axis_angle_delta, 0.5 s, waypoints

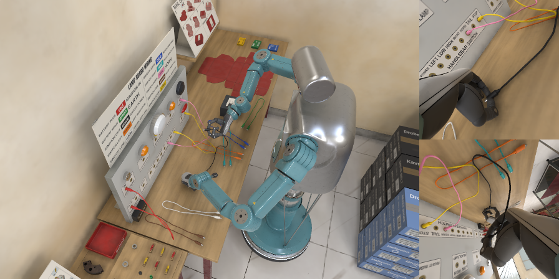R 487 30 201, 87 50 0, -35 62 -71, 1, tips 18 34 106, 19 56 109, 7 45 63. L 502 250 -4, 0 0 -100, -91 42 -1, 2, tips 17 -34 107, 18 -58 108, 6 -44 74. Base. Camera 155 975 1329, 20 -61 -77, -95 -32 0

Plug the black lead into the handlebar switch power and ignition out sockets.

right position: 0.0 0.0 0.0; gripper: 0.0; thumb: 0.1 1.1 -0.6; index: 0.2 -1.6 -1.2; middle: 0.0 0.0 0.0
left position: -0.1 0.1 0.0; rotation: 0.34 0.88 -0.32 0.5; gripper: 0.1; thumb: 0.2 -1.5 -0.8; index: 0.2 1.4 -0.8; middle: 0.0 0.0 -0.5
base: 0.0 0.0 0.0
